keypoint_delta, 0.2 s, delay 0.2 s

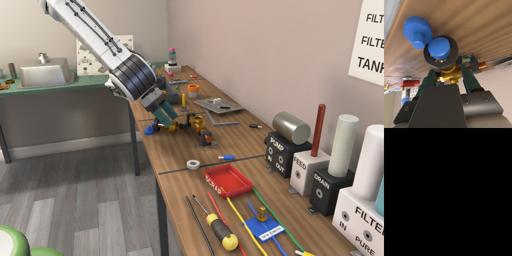R -86 442 1054, 63 75 -17, 26 0 97, 62. Camera 497, -1 41 91, 100 1 0

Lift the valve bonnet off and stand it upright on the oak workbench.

R500528499502501505500501497
